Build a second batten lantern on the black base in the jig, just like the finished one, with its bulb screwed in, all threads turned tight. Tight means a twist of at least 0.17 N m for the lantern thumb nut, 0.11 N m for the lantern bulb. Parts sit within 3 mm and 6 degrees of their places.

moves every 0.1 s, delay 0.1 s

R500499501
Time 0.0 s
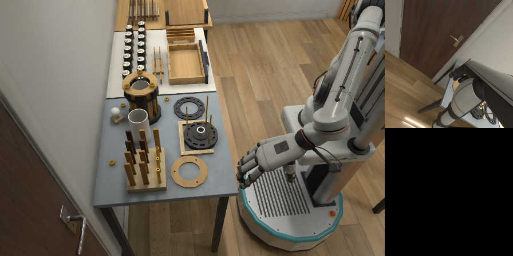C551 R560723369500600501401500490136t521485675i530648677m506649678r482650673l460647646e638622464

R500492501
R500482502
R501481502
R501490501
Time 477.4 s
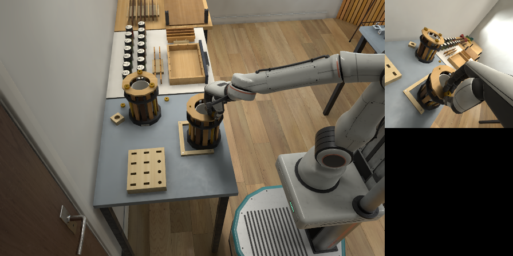C551 R520727450499600501464498593011t517550675i533578676m508586678r486561579l469559572e629623395

R501499502500503499500
R502499501t503531488i498489496m499477490
hold
Rt493518493i498484494m500484493
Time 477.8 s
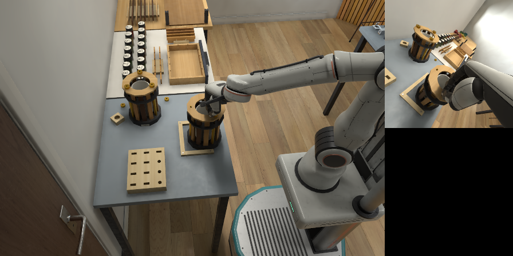C551 R519727451500600502471498596000t533566670i532579677m508582677r486561579l469559572e627623396

Rt493518492i497481493m501486493
Rt495518492
Rt494513494i497484493m500489494r500500501l500500501
Rt491496501i500496497m500499498r500499502l500500504
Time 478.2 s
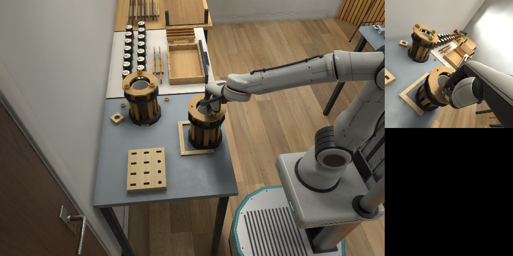C551 R520727451500600502471498596000t534568671i533581678m509579677r486561579l469559572e627623396

Rt488478505i501509500m500510501r500497508l501497509
Rt488473506i501511500m500513501r500497512l502497510
Rt488472507m500513502r500498511
Rt490476505m500506501l501499504
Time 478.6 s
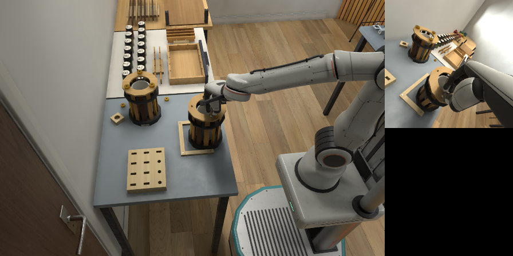C551 R519727451500600502471498596018t527551675i534590678m509590677r486557589l470556582e627623396

Rt495489501m500501500
Rt500499500r500500501
Rt502504499
hold
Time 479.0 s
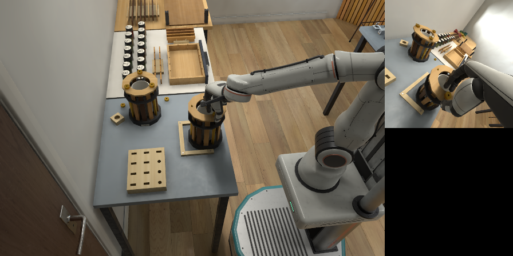C551 R520727450500600502471498596035t520536677i534592678m509593678r486557593l470555584e627623396

Rt501503500
hold
Rt500501500
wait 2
R498488503500499500500
R496469507500497500500
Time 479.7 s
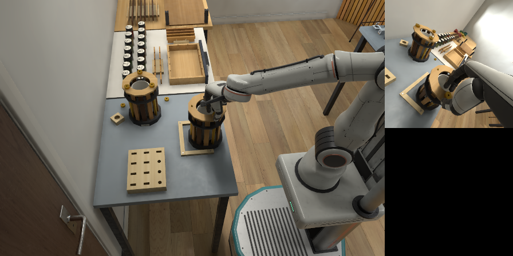C551 R520727450500600502471499596031t521541677i534592678m509593678r486557594l470555584e627623396

R488468518500493500500
R479485532500487500500t500499500i500501500
R472499542500483500500t500496500i500504500m500503500
R470501544500482501500
